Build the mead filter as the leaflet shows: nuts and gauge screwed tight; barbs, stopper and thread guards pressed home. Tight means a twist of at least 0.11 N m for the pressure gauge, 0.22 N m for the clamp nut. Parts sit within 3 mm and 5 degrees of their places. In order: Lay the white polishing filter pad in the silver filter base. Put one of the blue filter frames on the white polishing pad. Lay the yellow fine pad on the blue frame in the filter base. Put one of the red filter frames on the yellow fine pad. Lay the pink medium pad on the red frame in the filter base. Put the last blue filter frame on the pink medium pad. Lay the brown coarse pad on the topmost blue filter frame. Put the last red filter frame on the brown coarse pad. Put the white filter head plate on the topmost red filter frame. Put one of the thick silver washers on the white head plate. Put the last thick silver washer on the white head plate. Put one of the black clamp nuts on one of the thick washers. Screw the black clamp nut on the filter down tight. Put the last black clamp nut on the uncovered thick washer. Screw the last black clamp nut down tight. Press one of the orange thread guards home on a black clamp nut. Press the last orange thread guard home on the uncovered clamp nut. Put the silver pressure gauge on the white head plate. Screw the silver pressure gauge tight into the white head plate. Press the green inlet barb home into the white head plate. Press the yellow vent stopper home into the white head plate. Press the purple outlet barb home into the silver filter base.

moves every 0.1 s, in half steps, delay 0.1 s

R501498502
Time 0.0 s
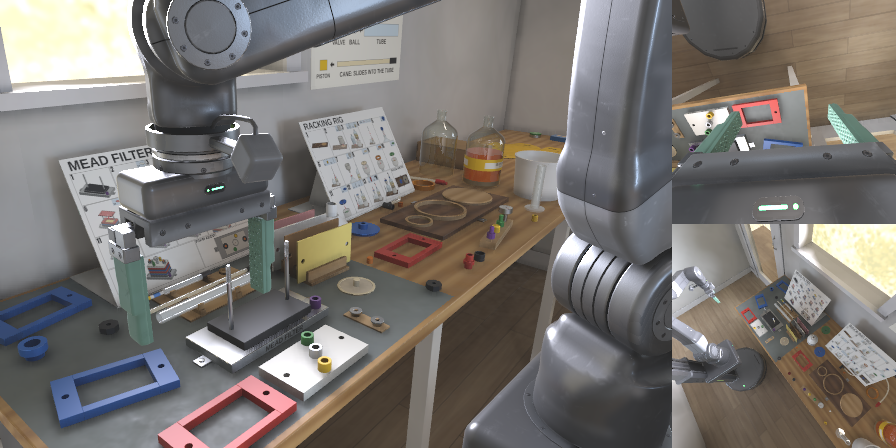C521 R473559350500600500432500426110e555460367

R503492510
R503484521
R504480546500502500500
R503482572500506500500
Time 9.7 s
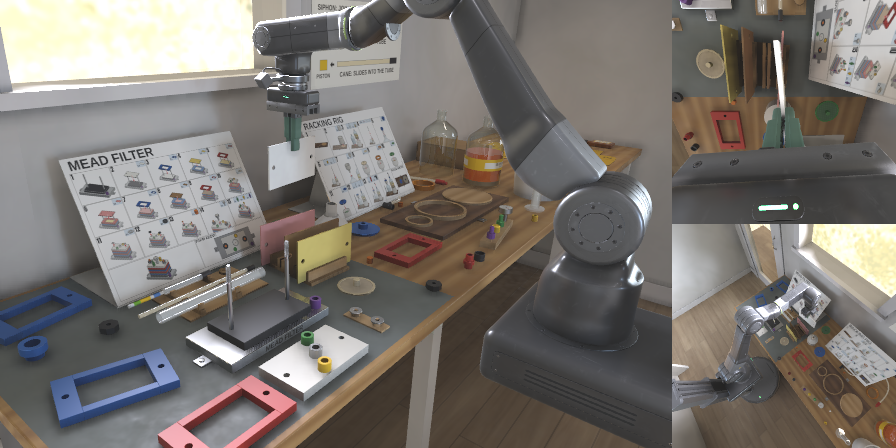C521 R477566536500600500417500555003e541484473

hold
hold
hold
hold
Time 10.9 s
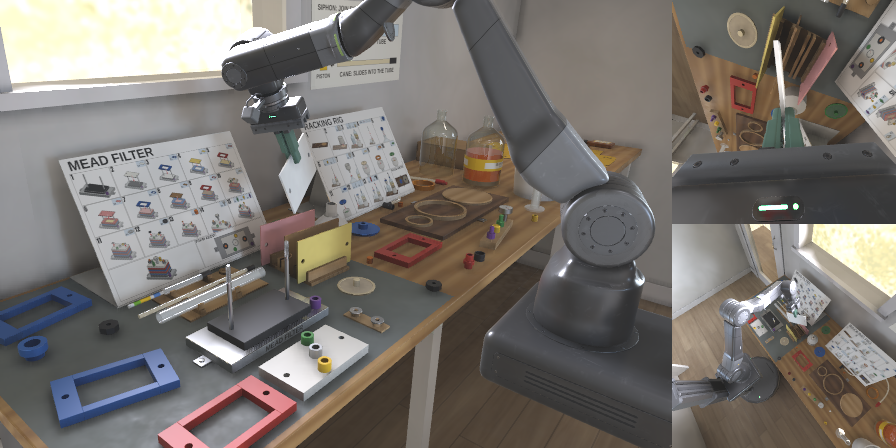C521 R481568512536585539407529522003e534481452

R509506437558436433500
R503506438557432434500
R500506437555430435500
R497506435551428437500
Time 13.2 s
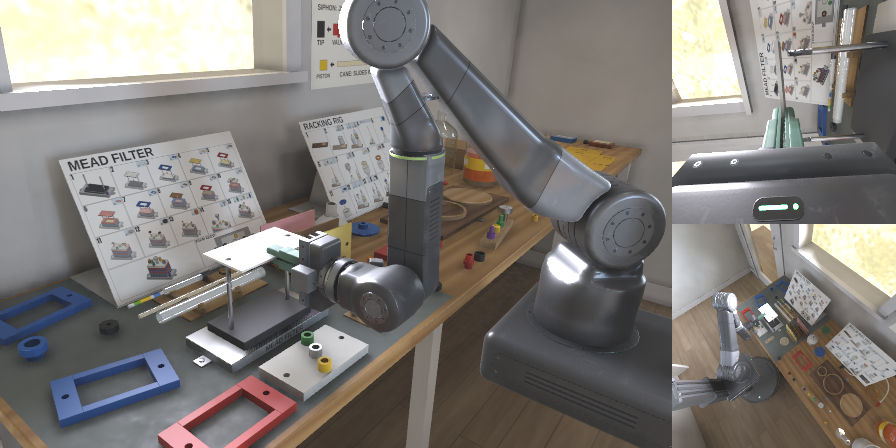C521 R475589449422500563500600500003e515499423

hold
R500500500
R498504501
R498506501
R501508502
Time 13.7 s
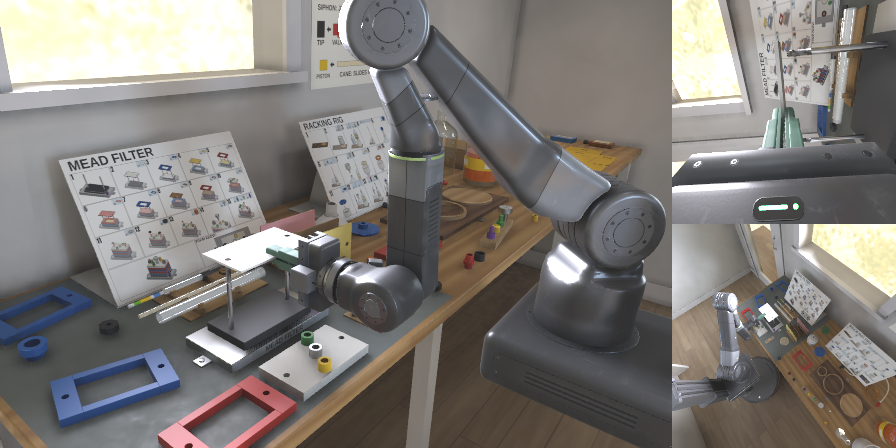C521 R474590449422500563500600500003e514500423

R503510501
R503510501
R501510502
hold
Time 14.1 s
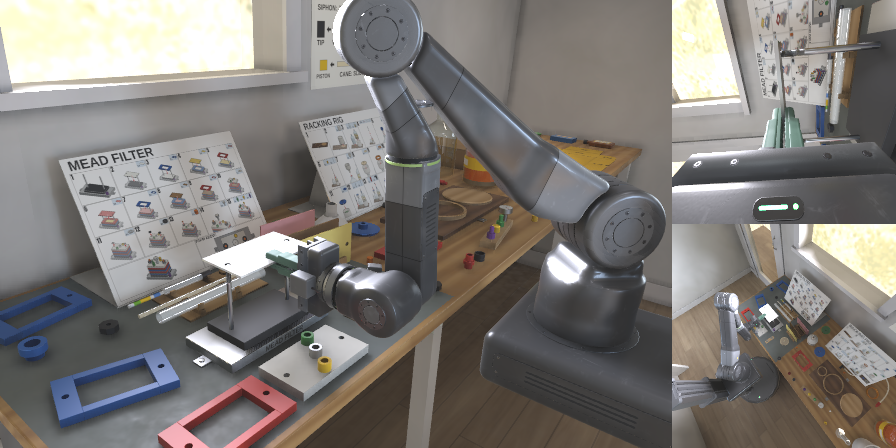C521 R474592449422500563500600500003e512503423

hold
hold
hold
R503508501496500498500
R503522501494500494500
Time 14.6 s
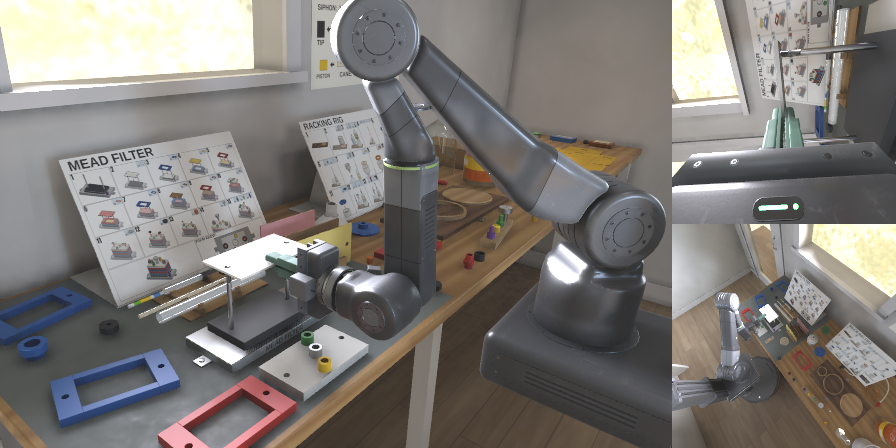C521 R474594449422501563501600499003e512503423

R503538501491500489500
R502548499489500485500
R503552501486500485500
R503552501487500486500
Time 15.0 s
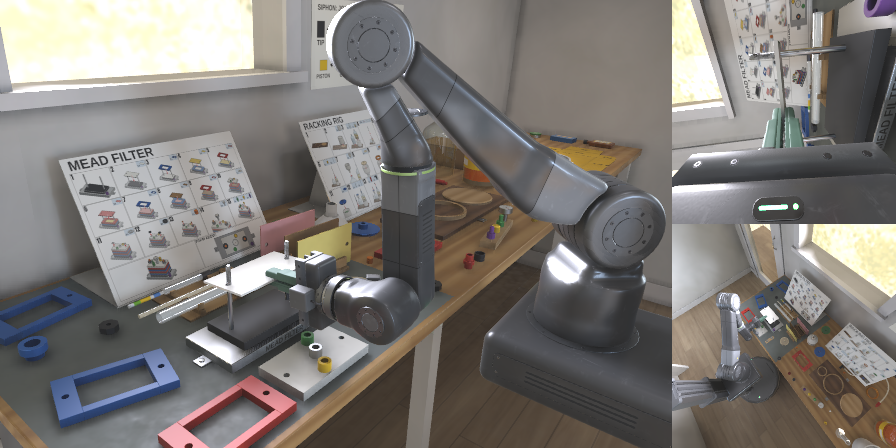C521 R474603449423513562510599492003e510506424

R503542501491500489500
R502528499493500492521
R503512501495500496500
R503504501
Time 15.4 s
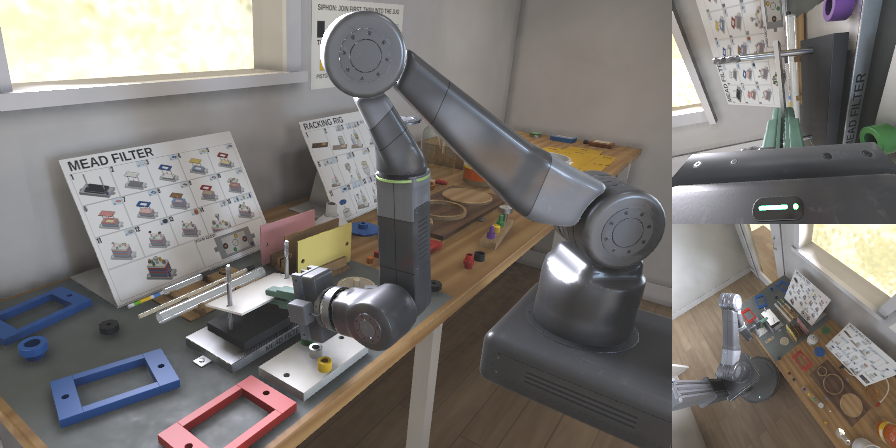C521 R474610449424521561516598487003e508508425

hold
hold
hold
R503498501499500498500
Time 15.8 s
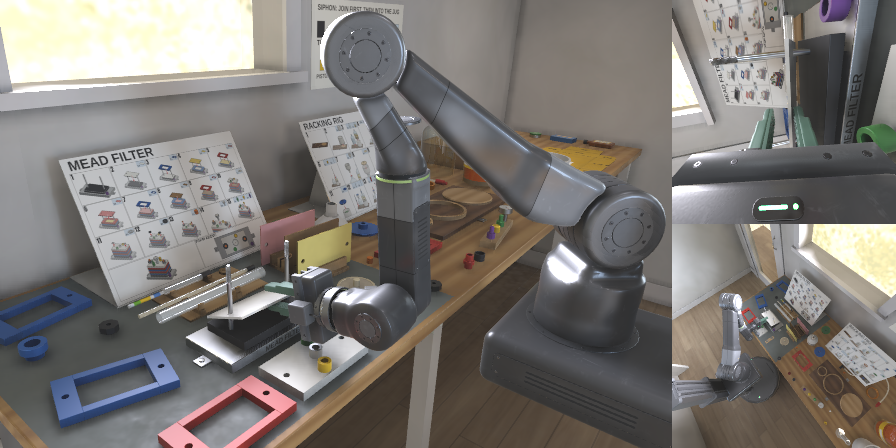C521 R474610449424521561516598486024e508508425

R504504500491500489500
R505512497482500478500
R507522496473500465500
R510528494467500459500
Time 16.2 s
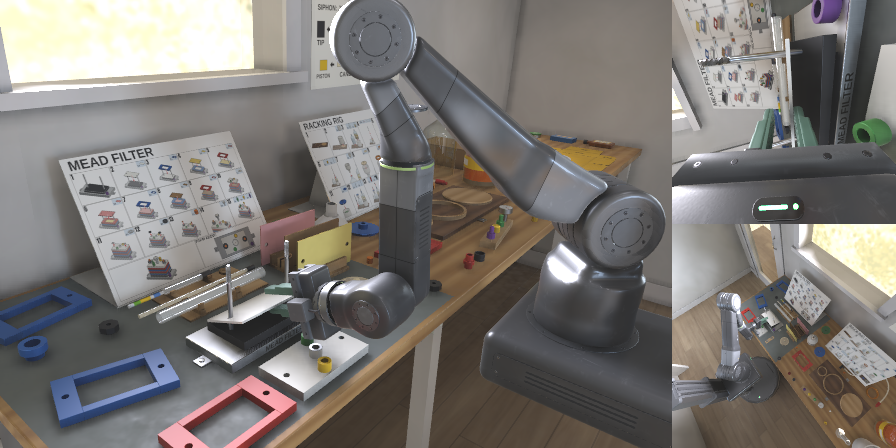C521 R475613449429539558531592475024e514500427

R514520492475500469500
R515510489486500485500
R516504488
R515500489499500498500
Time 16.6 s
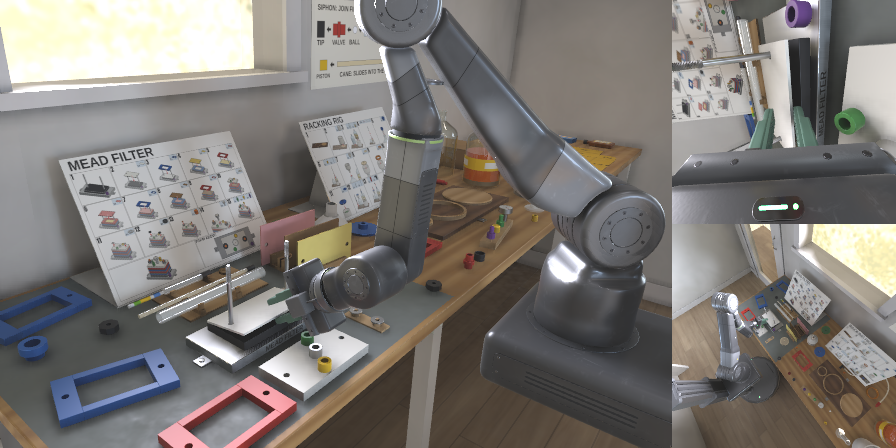C521 R477616447436556552543583465024e519493428

R510498494
R506498499
hold
hold
R505486497499500503500
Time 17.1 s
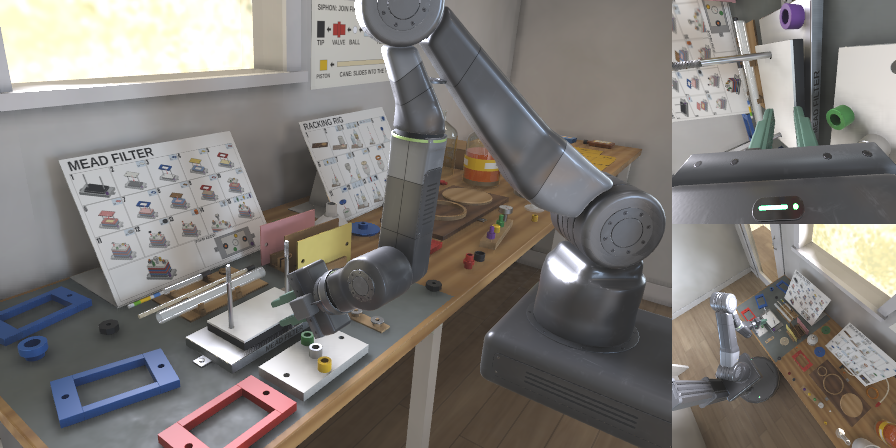C521 R478616446436556552544583465024e519493427

R507470489499502505500
R505446476493510516500
R494430466486522527540
R471434462475542540540
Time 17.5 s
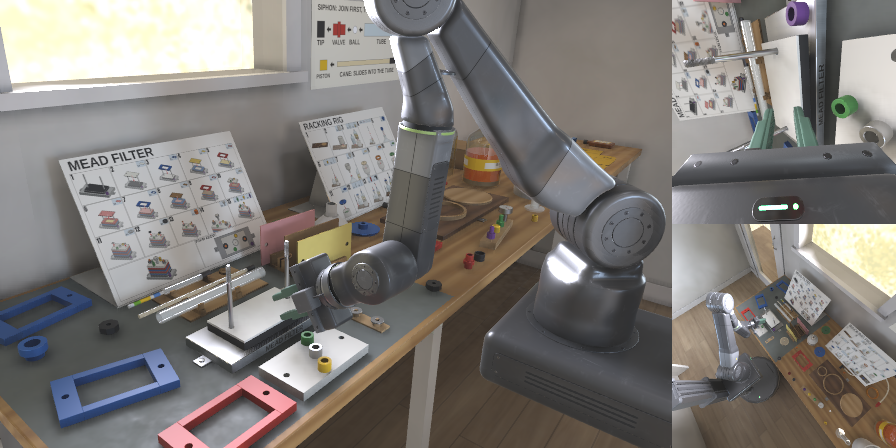C521 R479608442434553553535584459024e526486421

R449450460465560551540
R439472464459570557540
R441488470456576556540
R445500474453578555539
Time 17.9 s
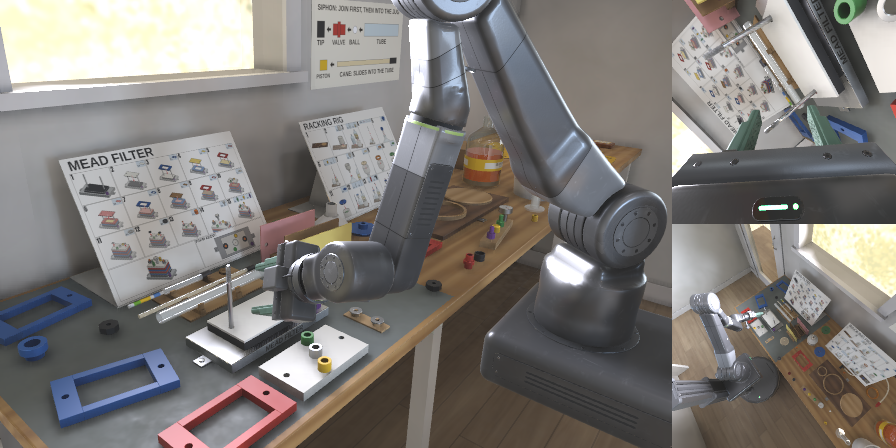C521 R468600434443546568481573434076e528488406

R449506477452578553500
R450512478450578550500
R452516477448578549500
R455518478447580547500
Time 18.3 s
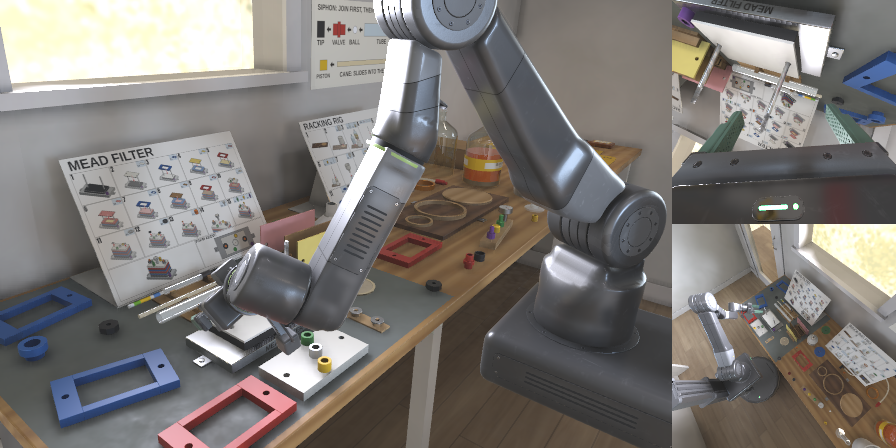C521 R456601429467555576423531445104e524495399

R455520478446582543500
R454522476444582540500
R452524473444582535500
R451524471441582530500
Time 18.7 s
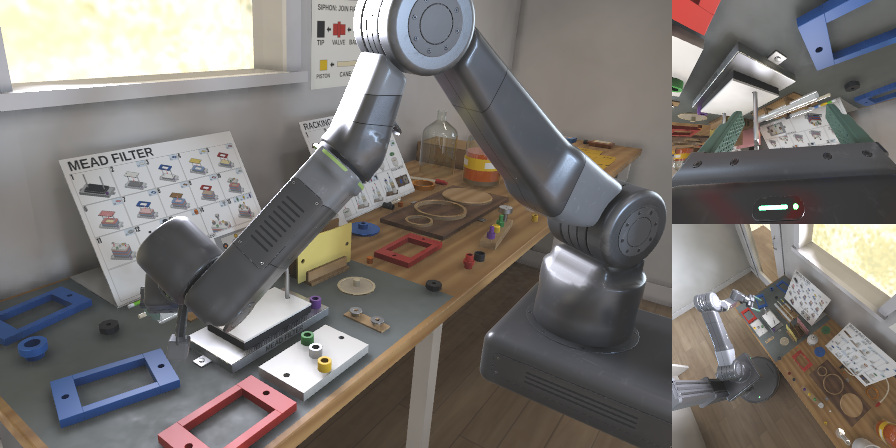C521 R446606424490577563401489497104e518501401

R450526469441582525500
R444528468439582522500
R438532465440580517500
R430536464447564513500
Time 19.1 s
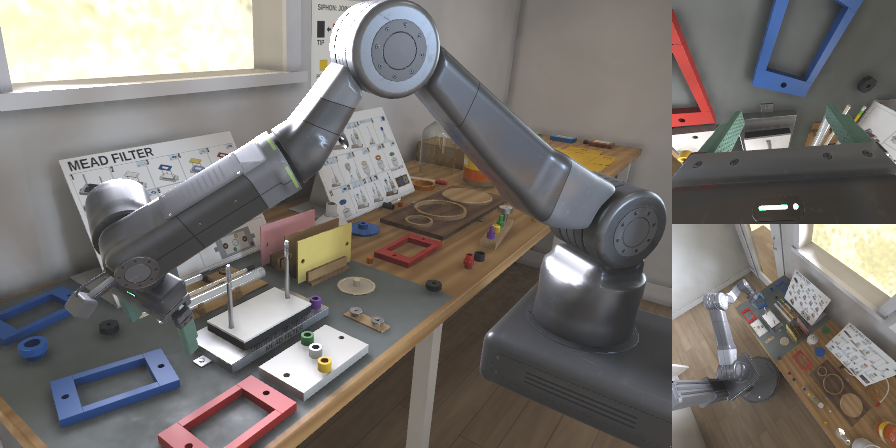C521 R434612417502597526422485561104e510509408

R431540469459546510500
R450536478476526507500
R473528490490510503500
R491512496497502502500
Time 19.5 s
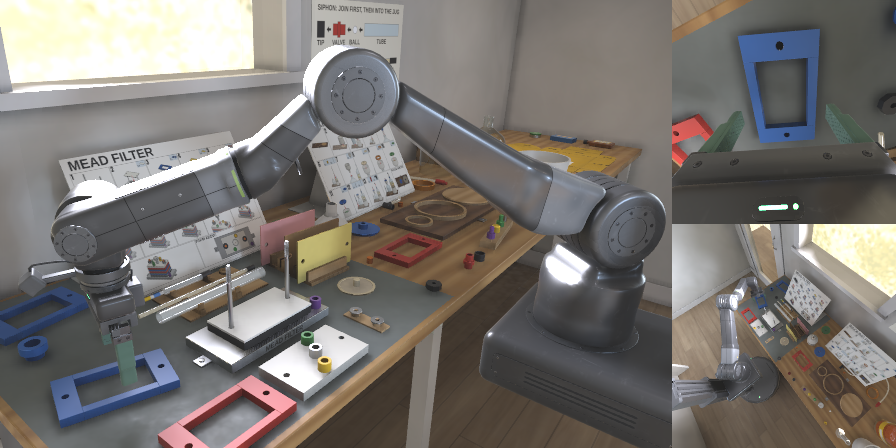C521 R421620411501600501444500583104e504521411

R499504498
hold
hold
hold
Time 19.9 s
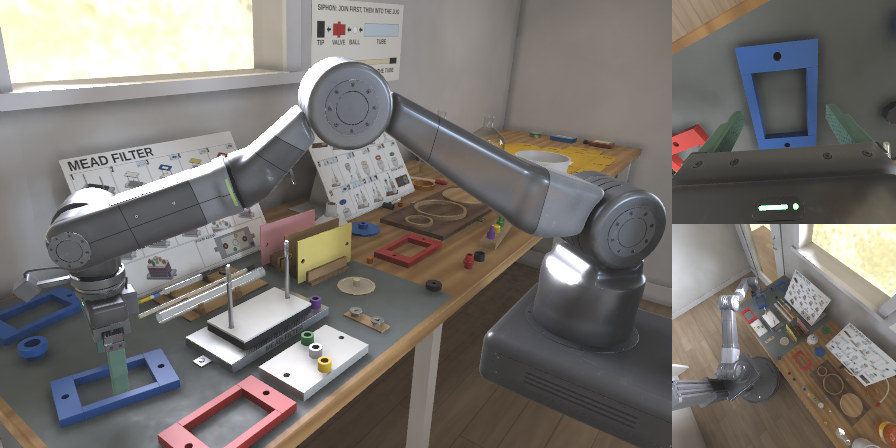C521 R420622411500600500445500583104e503522412

hold
R504496500
hold
hold
hold
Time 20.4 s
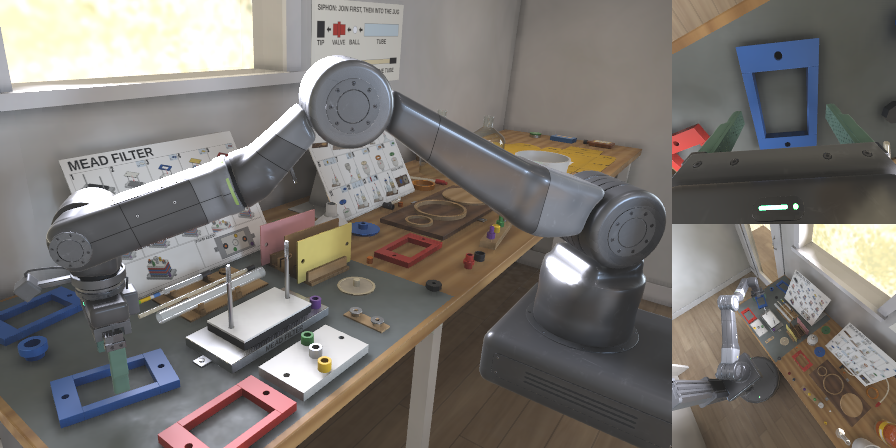C521 R420621411500600500445500583104e504521412

R503508501
R503520501
R503530501
R503532501
R504526500
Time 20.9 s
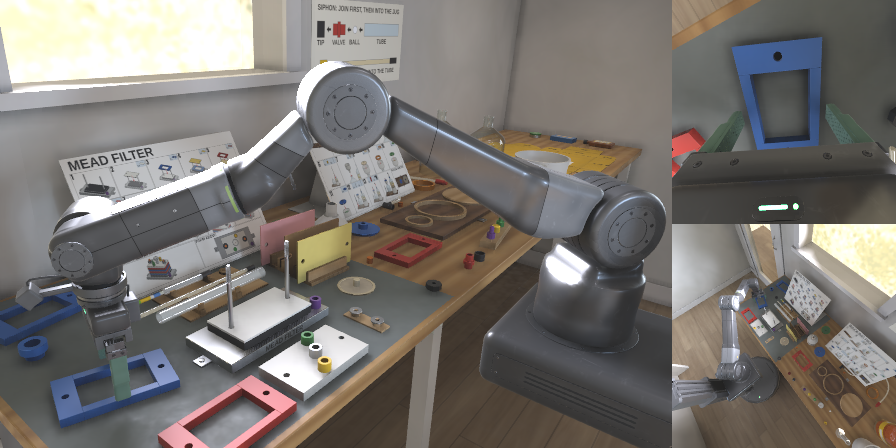C521 R420626411500600500445500583104e502524411

R502514499
R502504499
hold
R503498501500498500478
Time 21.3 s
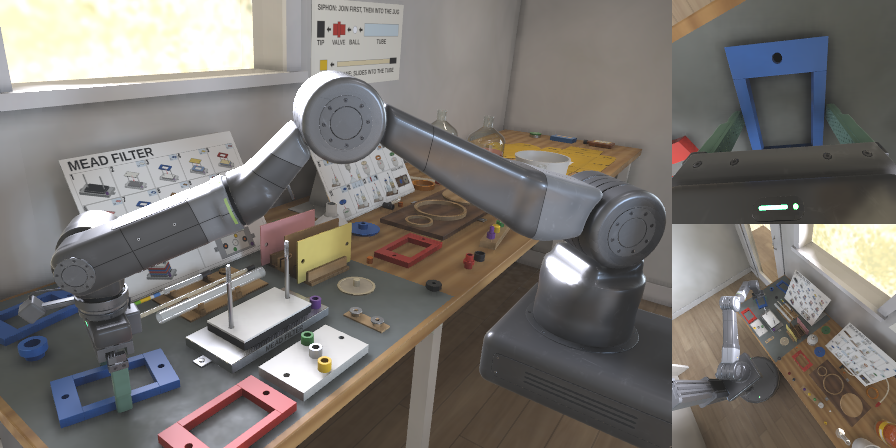C521 R420630411500600500445500583104e502526411

hold
hold
hold
hold
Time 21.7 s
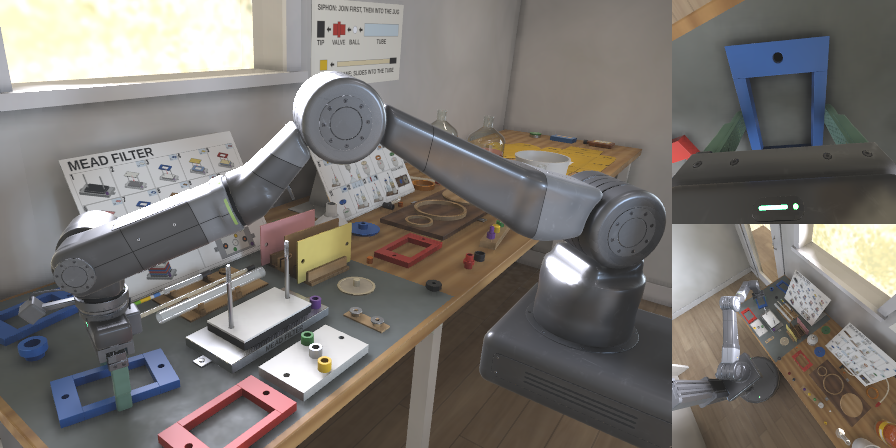C521 R420630411500600500444500583095e502526411

hold
R503484501
R503466501
R505434501
R510410506500498500500
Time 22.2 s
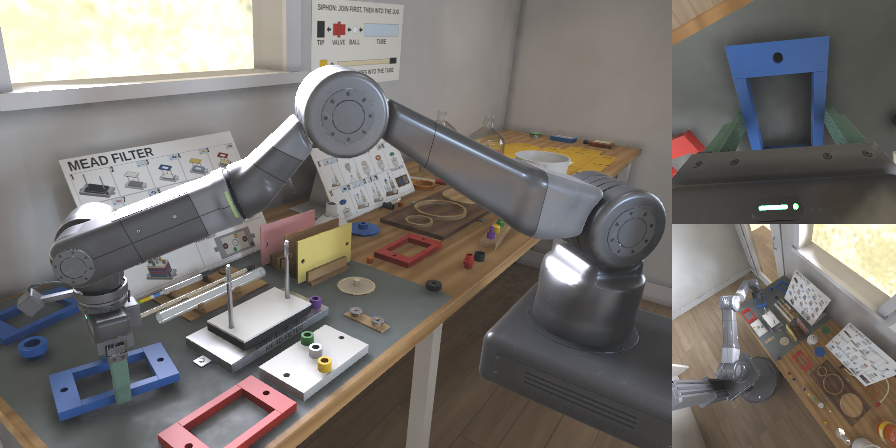C521 R421623411500600500444500583095e503522411

R521392516500494500500
R532386527500488500500
R547388540500486500500
R560398551500486500500
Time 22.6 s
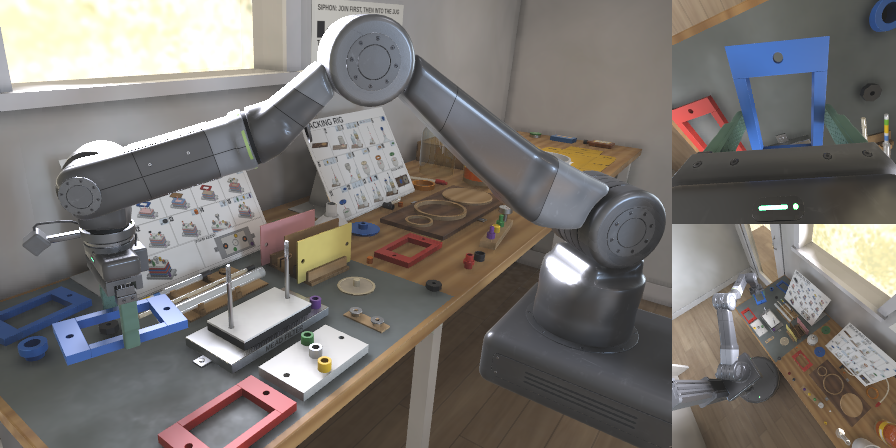C521 R428598418500600500437500578095e512504415

R571416562500486500500
R582432568500484500500
R588452576502484499500
R593468580502484499500
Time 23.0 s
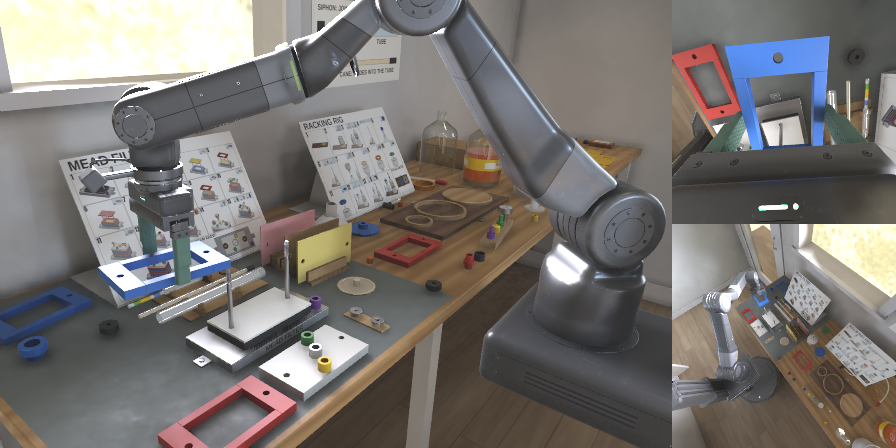C521 R443586431499600500429499571095e527486423

R595484583500486500500
R596496581500488500500
R587510574499490498500
R573520561501494497500
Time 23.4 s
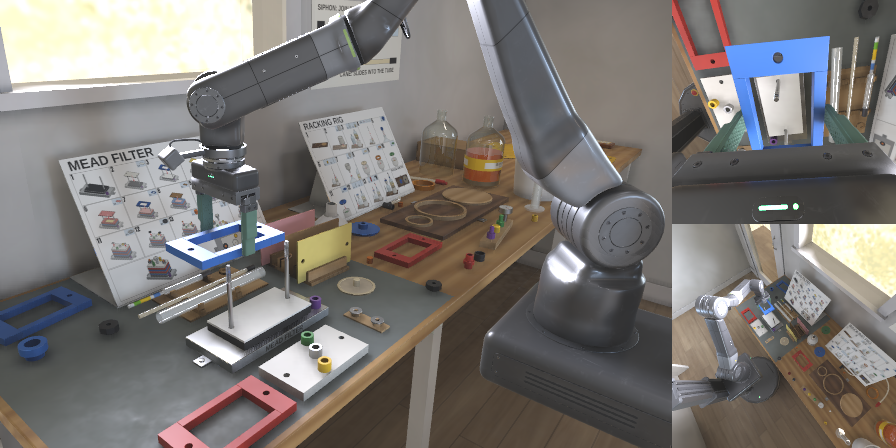C521 R462585447499600500423500564095e539475431

R550524542
R529520522
R512512509
hold
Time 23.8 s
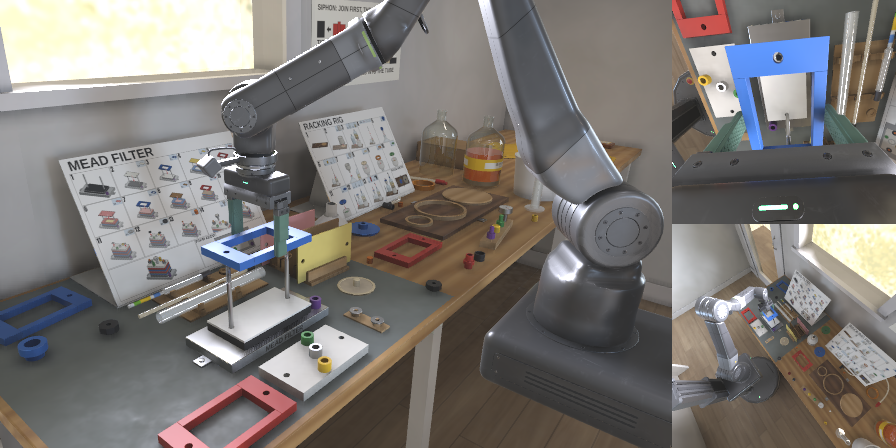C521 R469589453500600500423500563095e540474434

R503498501
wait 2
R502502499499498503500
R500506500
R503508501
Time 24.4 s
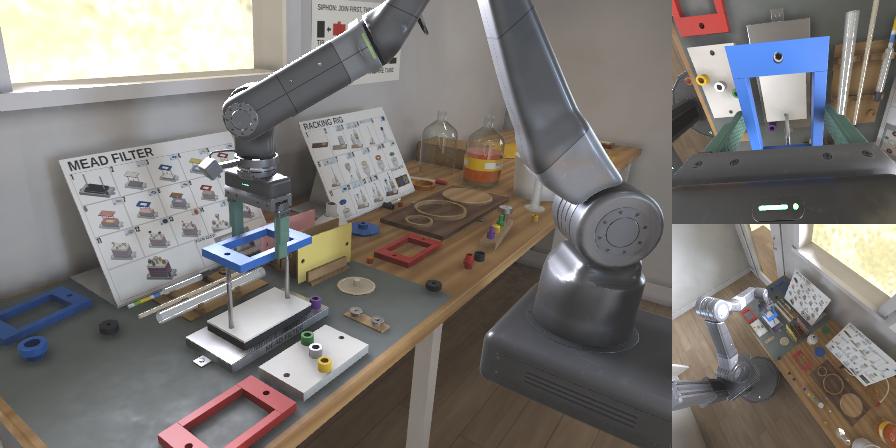C521 R469590453499600500422500563095e540475434

R503508501
R503508501
hold
hold
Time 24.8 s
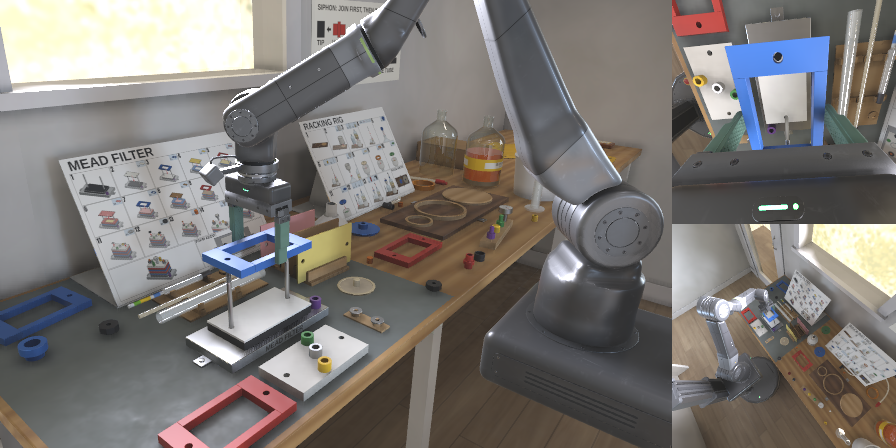C521 R469592454499600500422500563095e539475434

hold
R503508501
R503524501
R503546501
R502564499
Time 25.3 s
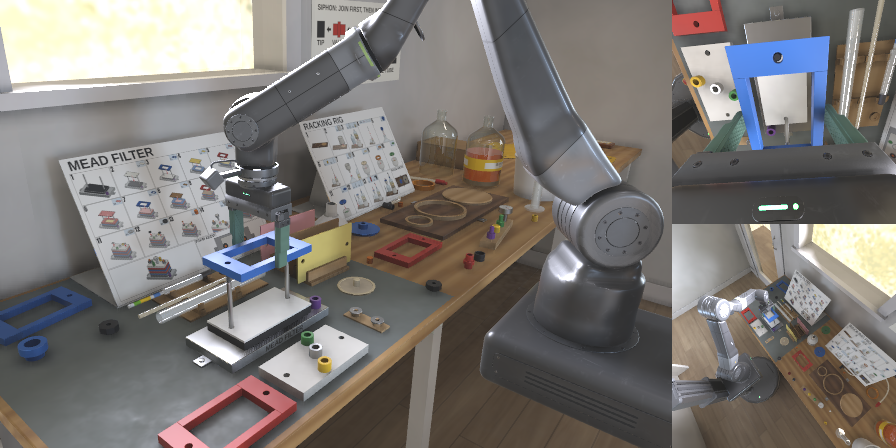C521 R469596454499600500422500563095e536477434

R503578498
R504582500
R503570501
R503552501
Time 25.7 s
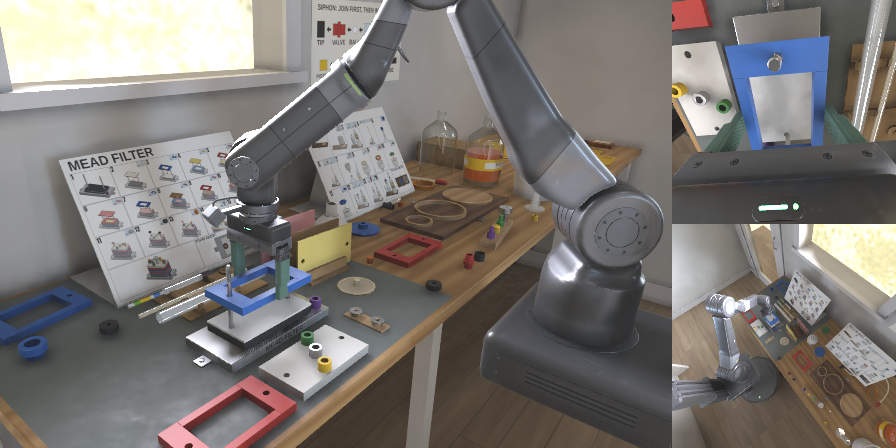C521 R469613454500600500422500563095e527485435

R503534501
R503518501
R503506501
hold
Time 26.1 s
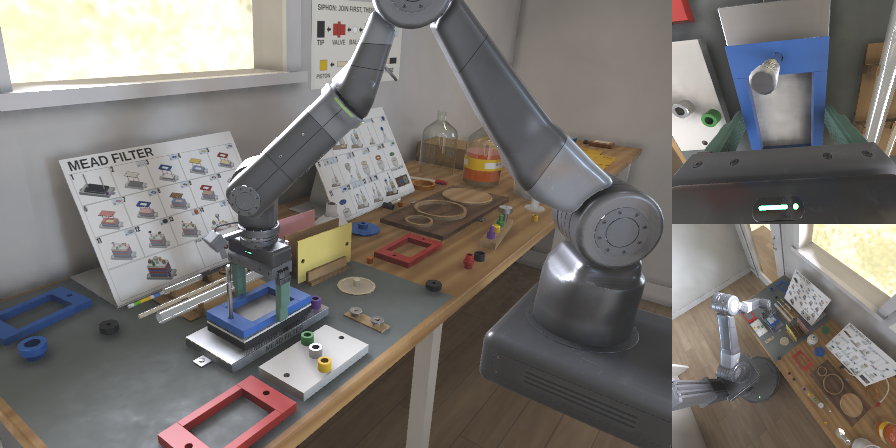C521 R469620454499600500422500563095e524488435

hold
R502498499500500500511
hold
hold
R503498501
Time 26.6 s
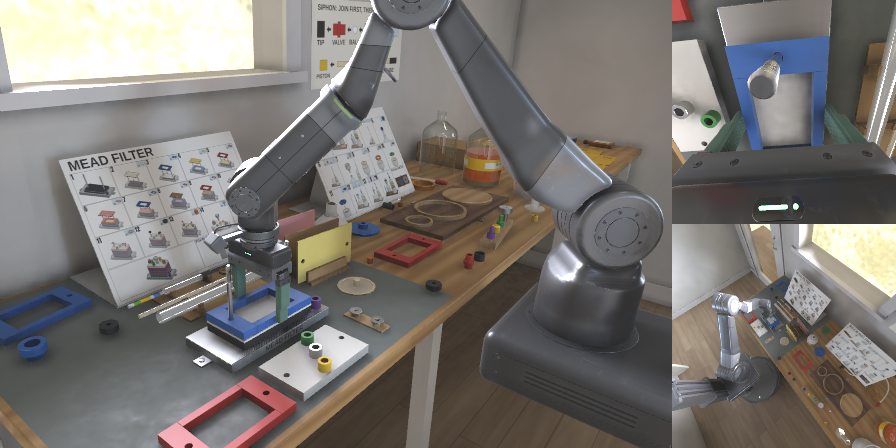C521 R469620453500600500422500563095e524488435

hold
hold
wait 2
R503486501
R503468501
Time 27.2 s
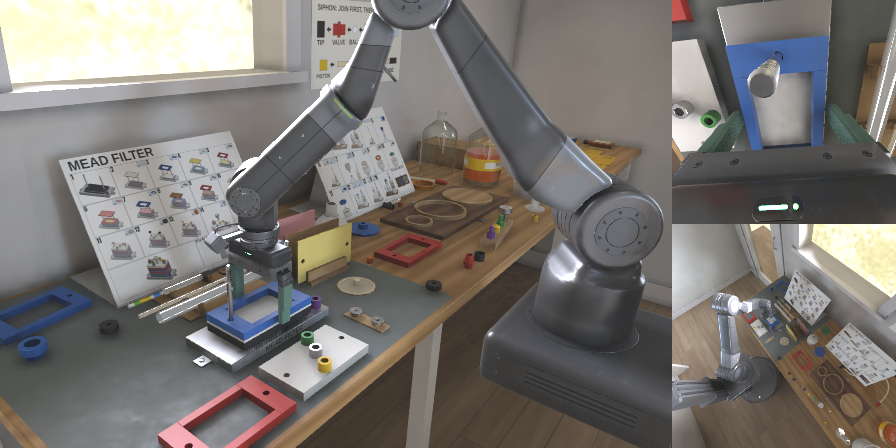C521 R469619454499600500422500563106e524488435

R503440501
R503416505500500500460
R509394516500502500460
R514386529500502500460
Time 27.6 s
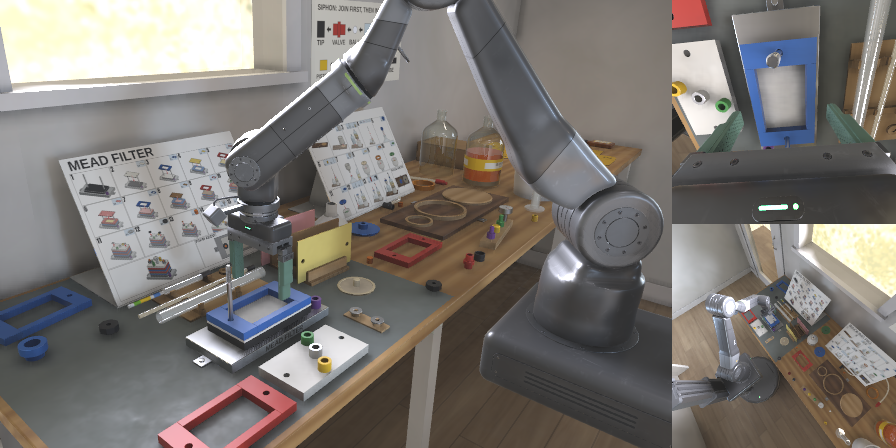C521 R470603455499600500422500563106e534479435

R524392549500504500500
R533408569500504500500
R544436588500504500500
R551462602500504500460
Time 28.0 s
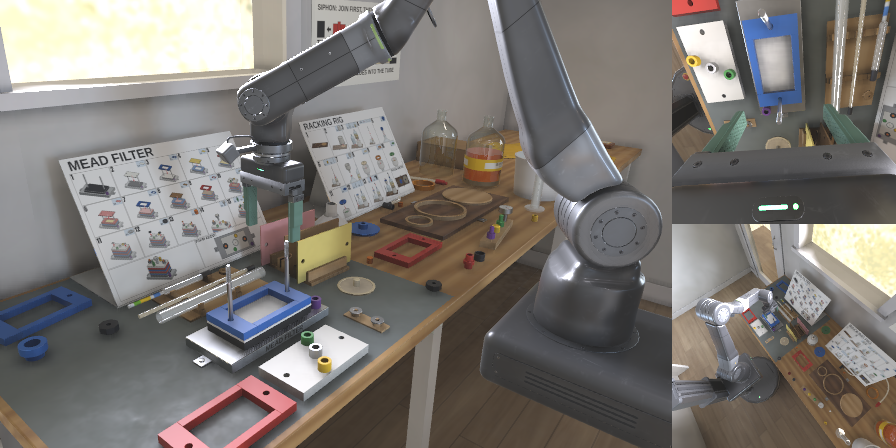C521 R476583469499600500424499565076e547471441

R555488609502504499460
R555508609502504499460
R554526608502504499500
R551540602500504500500
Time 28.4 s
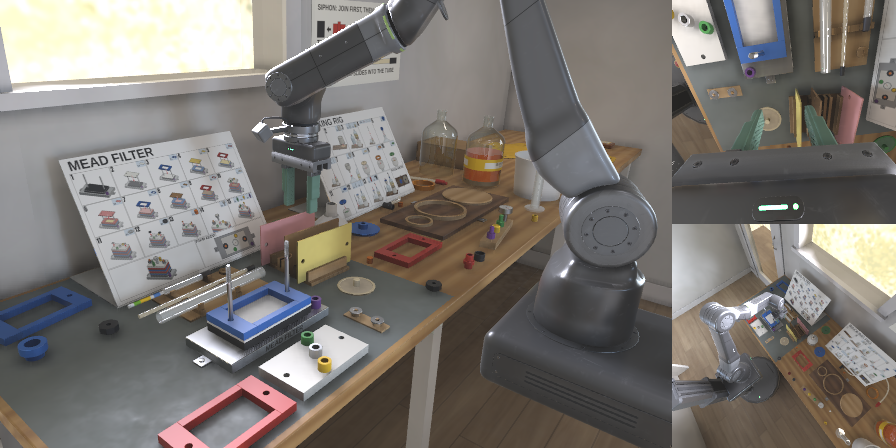C521 R487584492499600500426500567030e550471451

R544548590500504500500
R535548572
R525540546
R514528524
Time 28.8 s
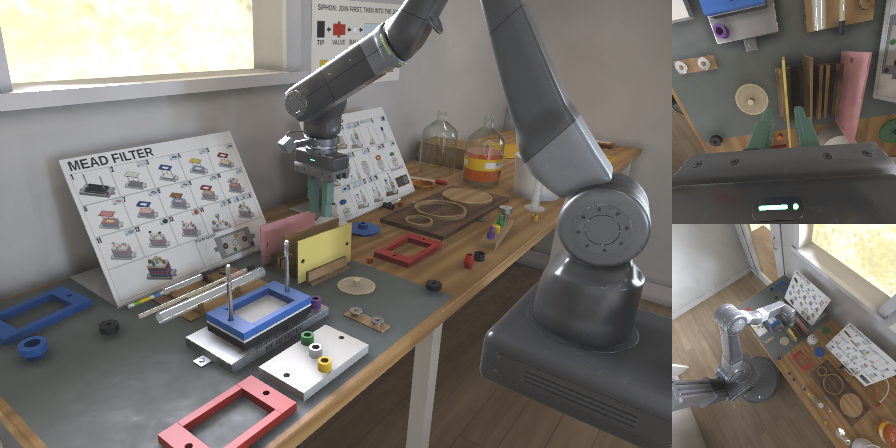C521 R495594507499600499427500569026e547475461

R507514508
R504504502
hold
hold
hold
